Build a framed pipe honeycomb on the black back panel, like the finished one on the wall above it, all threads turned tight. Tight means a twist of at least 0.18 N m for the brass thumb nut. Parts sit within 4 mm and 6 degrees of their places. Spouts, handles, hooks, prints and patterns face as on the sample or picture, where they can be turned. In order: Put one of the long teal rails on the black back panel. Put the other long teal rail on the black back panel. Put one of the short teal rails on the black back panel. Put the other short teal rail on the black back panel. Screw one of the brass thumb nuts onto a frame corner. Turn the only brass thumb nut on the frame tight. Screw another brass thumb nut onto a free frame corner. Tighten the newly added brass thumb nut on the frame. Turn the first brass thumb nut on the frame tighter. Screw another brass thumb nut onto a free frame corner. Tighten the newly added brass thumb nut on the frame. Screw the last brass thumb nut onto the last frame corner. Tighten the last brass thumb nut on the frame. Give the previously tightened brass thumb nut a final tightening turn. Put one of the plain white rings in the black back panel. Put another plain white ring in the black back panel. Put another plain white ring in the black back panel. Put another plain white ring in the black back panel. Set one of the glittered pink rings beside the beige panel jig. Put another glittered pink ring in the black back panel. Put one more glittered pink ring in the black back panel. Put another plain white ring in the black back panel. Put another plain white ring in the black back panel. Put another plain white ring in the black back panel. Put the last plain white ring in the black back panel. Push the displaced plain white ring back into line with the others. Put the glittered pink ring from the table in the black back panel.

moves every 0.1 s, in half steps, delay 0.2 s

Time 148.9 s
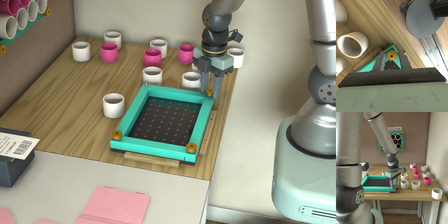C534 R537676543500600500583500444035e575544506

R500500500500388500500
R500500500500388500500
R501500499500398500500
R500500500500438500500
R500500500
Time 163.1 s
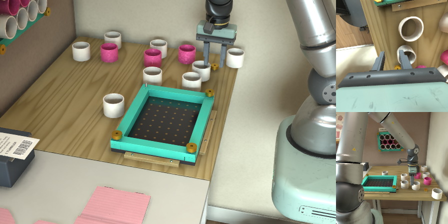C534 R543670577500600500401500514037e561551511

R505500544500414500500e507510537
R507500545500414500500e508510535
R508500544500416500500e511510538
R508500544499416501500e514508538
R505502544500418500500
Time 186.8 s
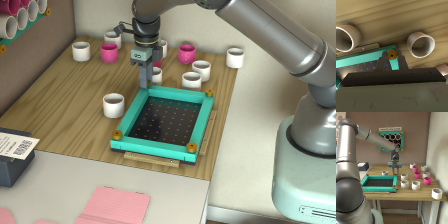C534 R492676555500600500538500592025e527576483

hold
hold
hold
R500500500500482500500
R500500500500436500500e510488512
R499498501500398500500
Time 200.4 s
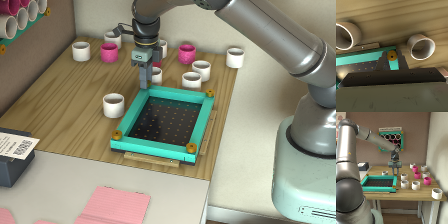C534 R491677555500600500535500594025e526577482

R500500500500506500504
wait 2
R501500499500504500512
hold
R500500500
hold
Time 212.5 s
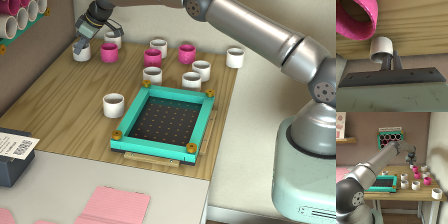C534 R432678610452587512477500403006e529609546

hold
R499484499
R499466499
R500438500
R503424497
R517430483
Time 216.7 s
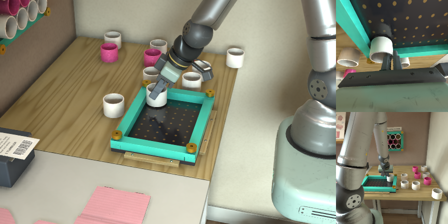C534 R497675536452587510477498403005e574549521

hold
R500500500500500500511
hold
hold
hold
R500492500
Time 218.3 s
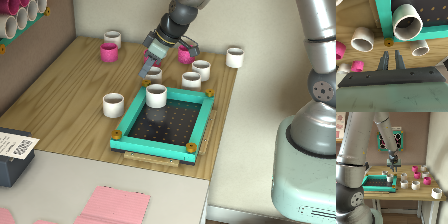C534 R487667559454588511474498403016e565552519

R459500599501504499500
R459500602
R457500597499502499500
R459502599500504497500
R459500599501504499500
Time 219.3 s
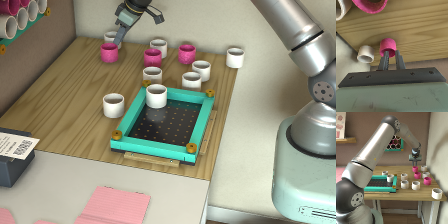C534 R463668616459590513469499405016e543583544

R471508569500502500500
R479510546
R487514526
R495510511
R497504503
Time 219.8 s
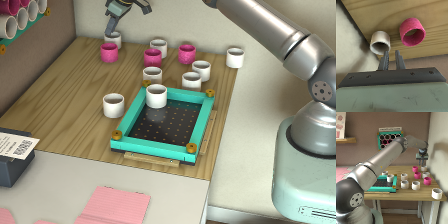C534 R456670632460591513467499406016e538607556

hold
hold
hold
R501510499
R503520497
R501526499
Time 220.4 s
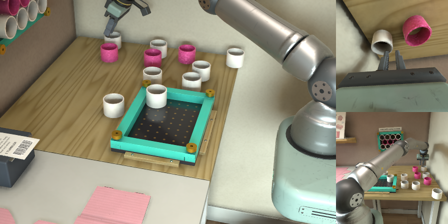C534 R456671632459590514467499406016e538608556

R500526500501502499500
R500524500
R499516499500500500500
R500508500
hold
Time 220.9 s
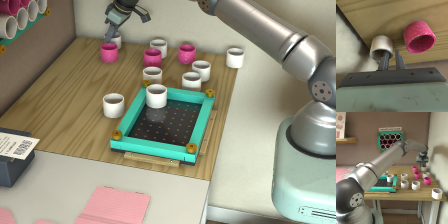C534 R456678632460591514466500406016e537609556

hold
R500500500500500500484
hold
hold
hold
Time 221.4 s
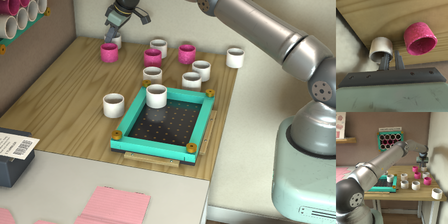C534 R456678632460591514467500406005e537610556

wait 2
R500486500
R500468500
R500440500
R500424497
R507432481
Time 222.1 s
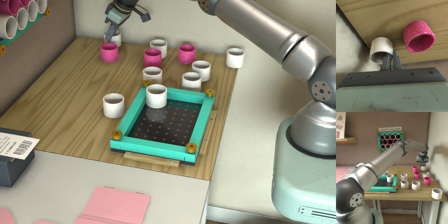C534 R456674632460591514467500406005e538607555

R513450460
R522472433500498500500
R530490413e519388433
R534498400500496500500e524398429
R537500397
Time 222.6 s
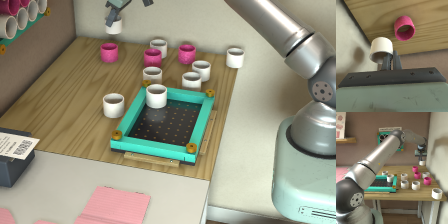C534 R461660618459590514468500405005e542584544

R537502397499498499500
R534502397499498499500
R534502397499496499500
R536502399
R534502397499498499500
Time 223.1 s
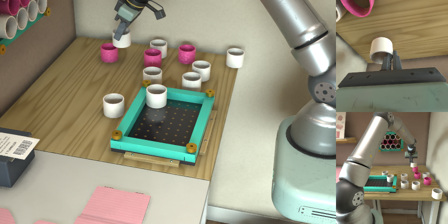C534 R469660593459590513470500405005e551563527

R534500397499496499500
R536500399
R536500399
R533500399501498499500
R533500399501496499500
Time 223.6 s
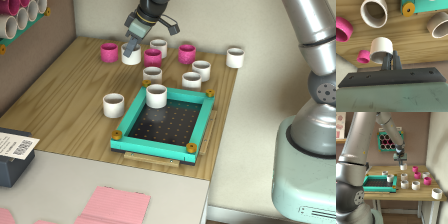C534 R480660562459590512472500404005e561551513

R534500397499496499500
R534500400
R533500404499498499500
R530500407500496500500
R526504423
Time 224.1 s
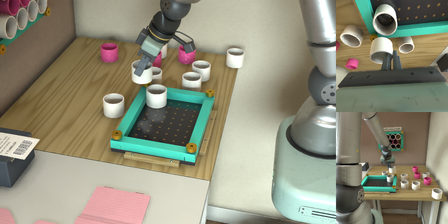C534 R489660534459591511475500403005e572545499

R521508440
R512510462
R507512479
hold
hold
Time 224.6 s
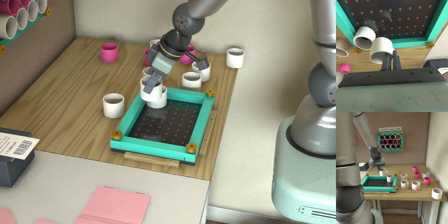C534 R494662520458590511476500403005e576543494

hold
R501508501497500500500
R502516504494500500500
R500522503
R500526500
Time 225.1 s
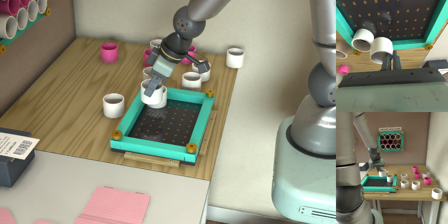C534 R494664520459591509476498403005e575543496

R501532499
R499532501
R497530503
R497528506
R497520506
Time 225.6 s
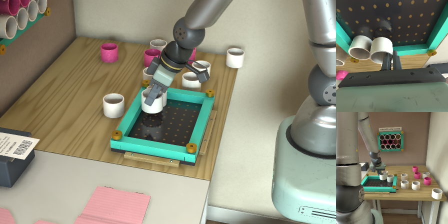C534 R494672520459591508476498403005e569546500

R499512501
hold
R500502500
hold
hold
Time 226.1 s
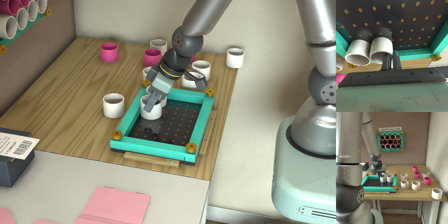C534 R493676521458591508476498403005e566547503

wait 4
R500500500500500500511
hold
hold
hold
R500496500
R500484500
R497474500
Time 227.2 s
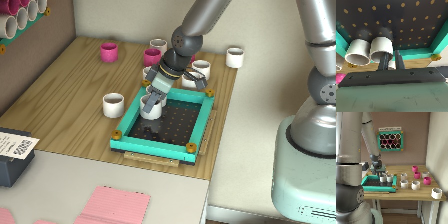C534 R493676521458591508476498403016e566547503

R489466503500500494500
R476466505498500487500
R461482507497500480500
R447498513495500473500
R438502513495500470500
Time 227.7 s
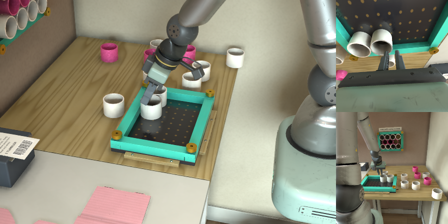C534 R488668522466594507476498403016e565547495

R437502512495498470500
R439504511494498472500
R448508511494500475500
R459514508497500480500
R470518505497500486500
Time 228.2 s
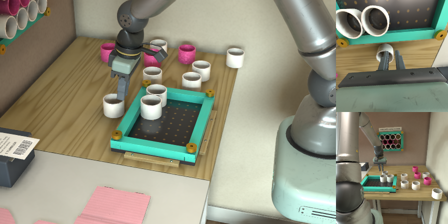C534 R472669525493600501476499403016e545559495

R483518503498500493500
R494514500500500497500
R499506499
hold
hold
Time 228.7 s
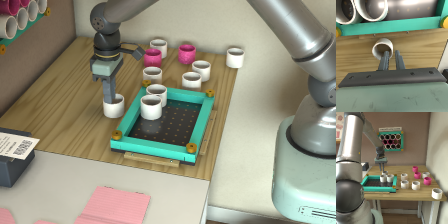C534 R468673526500600500476500403016e537565496

hold
R501510501
R501518501
R500524500
R500524500
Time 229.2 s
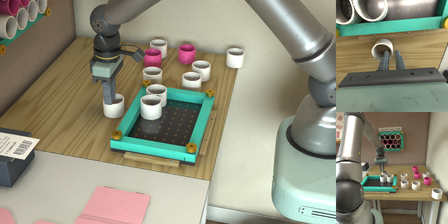C534 R468675526500600500476500403016e537565496

R500520500
R500514500
hold
R500502500
R500500500500500500484
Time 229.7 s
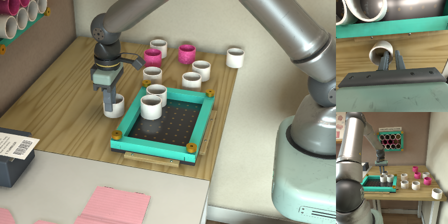C534 R468679526500600500476500403016e535567497

hold
hold
hold
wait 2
R500486500
R500470500
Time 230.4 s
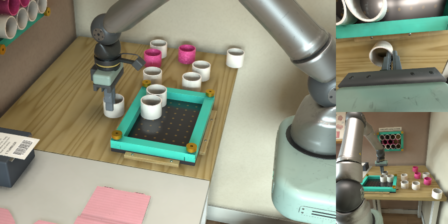C534 R468679526500600500476500403004e535567497

R500448500
R501432499
R511430491
R523446478
R544470459
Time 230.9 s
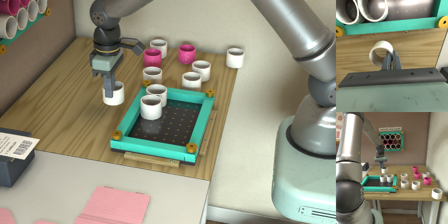C534 R469665525500600500476500403004e541561496

R561488445
R569498439
R566502442
R555504450
R543506461
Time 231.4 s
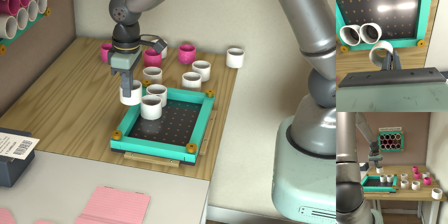C534 R486661510500600500476500403004e556551490

R526510475
R514512488
hold
R500502500
hold
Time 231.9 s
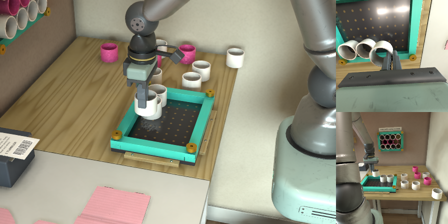C534 R491663505500600500476500403004e560549488

hold
R499508501
R499516501
R499522501
R501526501
R500530500
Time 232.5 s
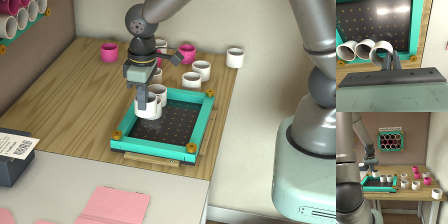C534 R491666506500600500476500403004e558550488

R500532500
R497532503
R497528506
R497520506
R499512501
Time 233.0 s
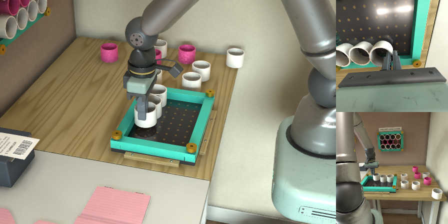C534 R491674506500600500476500403004e553553489

hold
hold
hold
R500502500500500500512
hold
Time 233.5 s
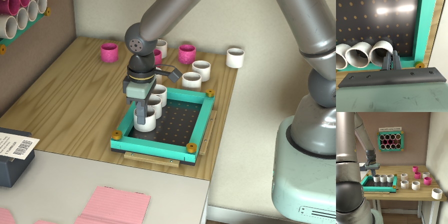C534 R490676506500600500476500403004e552554489

R500500500
hold
R500496500
R500484500
R502472504
R502464521
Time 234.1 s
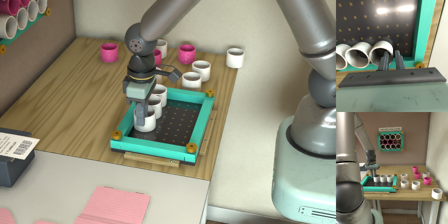C534 R490675506500600500476500403016e553553489

R503466544e516492509
R505480573e503498520
R505492596
R504498609
R506502610
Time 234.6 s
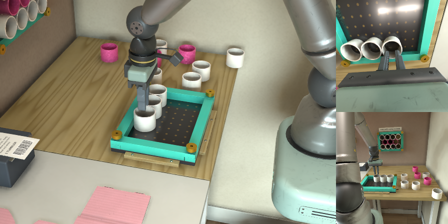C534 R491668522500600500476500403016e555552493

R506502610
R506500610
R507500606
R507502600
R505508585
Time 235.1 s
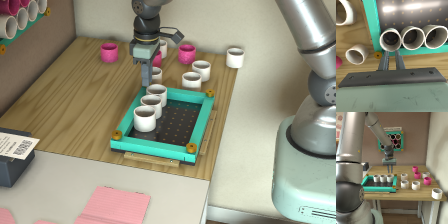C534 R493668552500600500476500403016e550556507

R503516566
R502520538
R502518516
R500510503
hold
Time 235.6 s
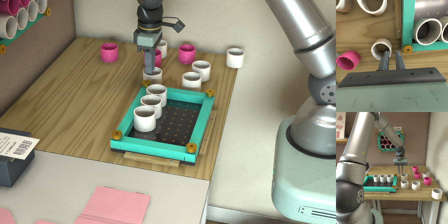C534 R494672567500600500476500403016e547561515

R500500500
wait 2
R500508500
R501516501
R501524501
R500524500
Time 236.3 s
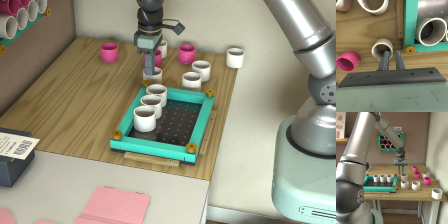C534 R494674567500600500476500403016e546562516

R500520500
R500514500
hold
hold
R500500500500500500484
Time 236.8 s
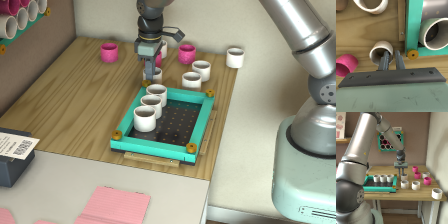C534 R494679567500600500476500403016e544564517

hold
hold
hold
hold
hold
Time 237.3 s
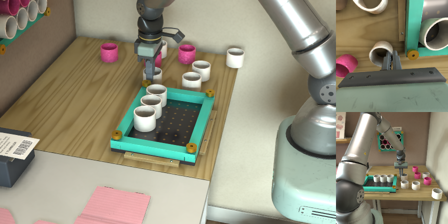C534 R494679567500600500476500403004e544564517

R500488500
R500470500
R500446500
R499430499
R500430486
R498446468
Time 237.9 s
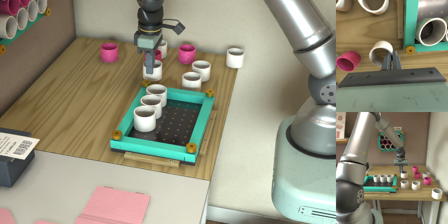C534 R494666567500600500476500403004e548560514

R496470441e519478460
R492490418e514480453
R490498403
R492500401
R492500398
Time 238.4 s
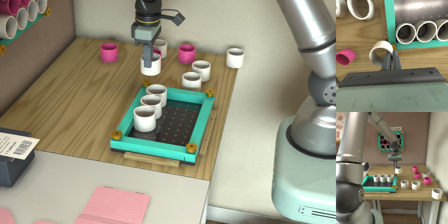C534 R492661547500600500476500403004e554553504

R492498398
R492500398
R492500398
R492500398
R490498400
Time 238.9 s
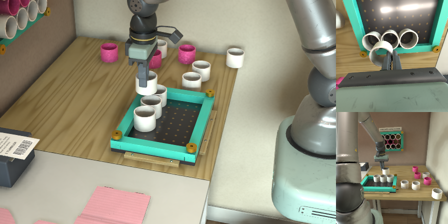C534 R490661521500600500476500403004e558550493

R492500404
R492502410
R494504425
R494508442
R498512465
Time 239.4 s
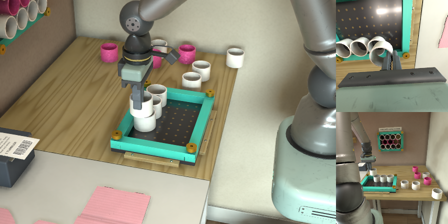C534 R488661495500600500476500403004e560549485

R498512482
hold
hold
hold
hold
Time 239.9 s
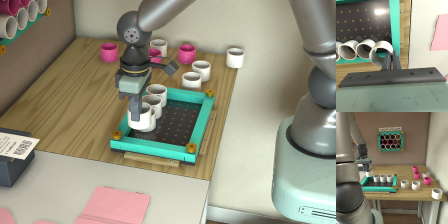C534 R488663491500600500476500403004e559550484

R499506501
R499510501
R499514501
R500516500
R501518501
R502518504
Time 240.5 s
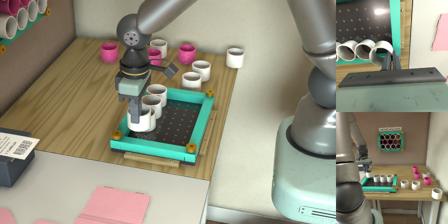C534 R487667491500600500476500403004e557551484

R500516503
R500514500
R500516500
R500518500
R499522501
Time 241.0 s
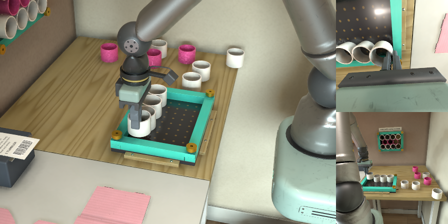C534 R487671492500600500476500403004e555552484

R496524502
R496520502
R497512500
R500506500
hold
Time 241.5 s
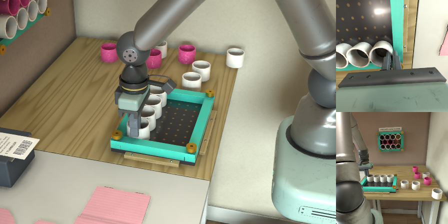C534 R487676492500600500476500403004e551554483

hold
R500500500500500500512
hold
hold
hold
R500492500
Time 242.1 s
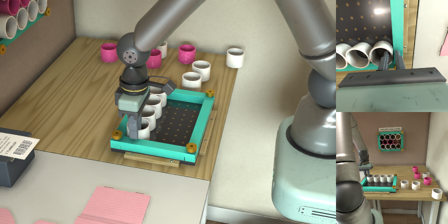C534 R487676492500600500476500403016e551554483

R500478500
R497468511
R492464531
R484472557500500503500
R478488581
R474498600500500503500e475514529
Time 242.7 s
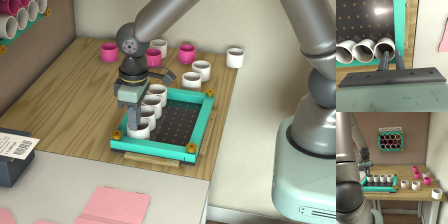C534 R485669499499600500476500403016e554552486

R472502605e473518532
R474500605503500503500
R473500607502500504500
R472500605502500504500
R472502605502500504500
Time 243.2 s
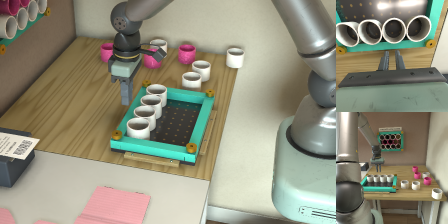C534 R479668524497600501476500403016e547557497

R472500605
R472500605502500504500
R472500605
R473500604502500504500
R472500605
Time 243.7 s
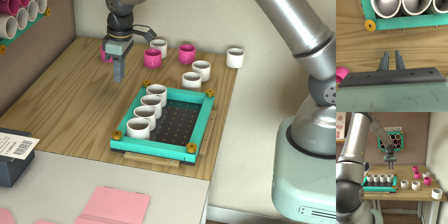C534 R471668553494600501476500403016e539566511

R472500605502500504500
R472502605
R474500605502502504500
R473500604
R473500601502500504500
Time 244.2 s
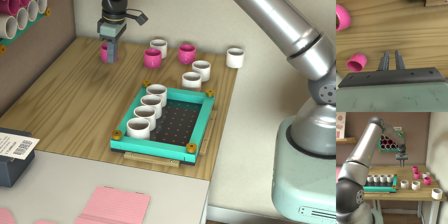C534 R463668582491600502476500403016e533581528

R474506588
R481512573502500504500
R486516550
R492516526
R496512510
